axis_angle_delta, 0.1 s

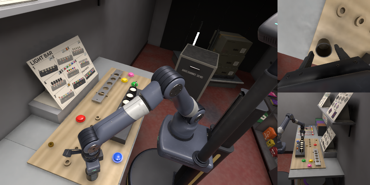R 434 400 78, 0 0 -100, 64 -77 0, 72. Base. Camera 266 674 795, 11 -77 -63, -95 -28 17

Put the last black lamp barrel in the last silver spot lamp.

position: 0.1 0.0 -1.8; rotation: 0.01 -0.07 1.00 0.2
